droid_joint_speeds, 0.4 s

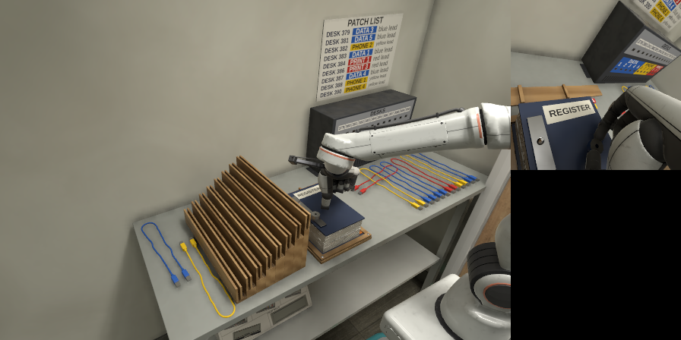R joints -36 -5 118 -63 81 77, 488 154 103, 0 0 -100, 68 -74 0, 8, tips 25 45 154, 25 85 156, 9 63 91, -14 58 82, -31 58 74. Torso joints 344. Base. Camera -99 695 705, 76 -37 -53, -45 -89 -1

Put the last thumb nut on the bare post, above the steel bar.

[-0.13, 0.18, -0.27, -0.05, 0.20, -0.05, 1.00, 0.000, 0.000, 0.000, 0.000, 0.000, 0.000, 0.000, 0.003, -0.005, 0.001, 0.004, -0.002, -0.001, 0.001, -0.003, 0.000, 0.000, 0.000, 0.000]
